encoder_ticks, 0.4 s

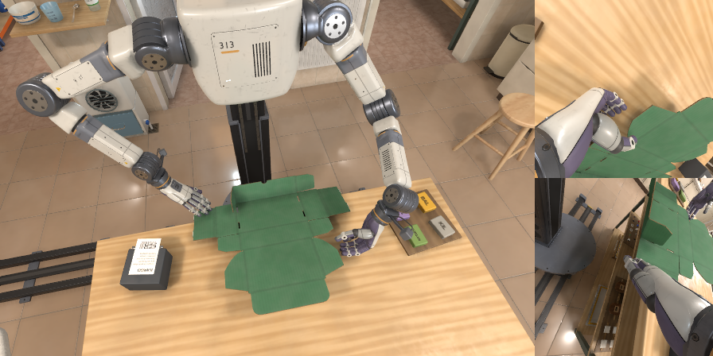R joints -16 75 -54 118 20 -21 -10, 201 -305 799, 10 -25 -96, 28 94 -21, 29, tips 55 104 74, 27 143 97, 5 154 102, -17 145 97, -40 124 85. L joints 12 35 -21 85 70 -69 85, 501 196 882, -2 -94 -33, -31 -31 90, 54, tips 15 -12 124, 21 -81 125, 4 -82 125, -12 -83 122, -27 -83 109. Torso joints 846. Base. Camera 804 -64 1762, -56 8 -82, 19 98 -4
1872,2900,1433,3392,2271,1812,1937,29,55,104,74,27,143,97,5,154,102,-17,145,97,-40,124,85,2188,2450,1807,3017,2849,1264,3010,54,15,-12,124,21,-81,125,4,-82,125,-12,-83,122,-27,-83,109,846,0,0,2048

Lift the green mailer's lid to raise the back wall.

1871,2899,1433,3393,2270,1805,1937,28,55,104,74,26,143,97,5,151,104,-17,145,97,-41,125,84,2272,2358,1748,2907,2891,1202,2921,45,15,-16,124,21,-78,125,4,-77,125,-12,-79,122,-27,-80,109,846,0,0,2048
